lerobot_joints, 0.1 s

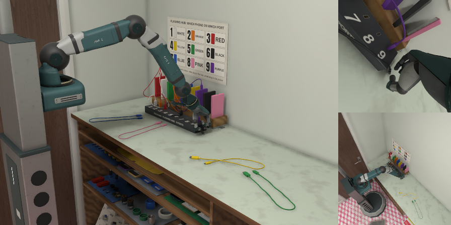R joints 17 67 83 -4 -24, 673 -187 23, -8 -24 -97, 100 4 -9, 10, tips 17 29 107, 17 65 108, 7 44 74. Torso joints 741. Base. Camera -550 -1573 732, 56 76 -32, 80 -60 -1
{"j1.pos": 16.9, "j2.pos": 66.8, "j3.pos": 82.5, "j4.pos": -3.7, "j5.pos": -24.3, "grip.pos": 10, "thumb_x.pos": 17.4, "thumb_y.pos": 29.1, "thumb_z.pos": 106.5, "index_x.pos": 17.5, "index_y.pos": 64.7, "index_z.pos": 107.9, "middle_x.pos": 6.5, "middle_y.pos": 43.7, "middle_z.pos": 74.0, "t1.pos": 741.3, "forward.pos": 0.0, "left.pos": 0.0, "turn_left.pos": 0.0}

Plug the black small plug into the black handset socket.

{"j1.pos": 16.4, "j2.pos": 67.8, "j3.pos": 80.5, "j4.pos": -1.2, "j5.pos": -30.7, "grip.pos": 11, "thumb_x.pos": 17.4, "thumb_y.pos": 29.3, "thumb_z.pos": 107.1, "index_x.pos": 17.3, "index_y.pos": 64.7, "index_z.pos": 107.8, "middle_x.pos": 6.5, "middle_y.pos": 44.0, "middle_z.pos": 73.7, "t1.pos": 741.3, "forward.pos": 0.0, "left.pos": 0.0, "turn_left.pos": 0.0}
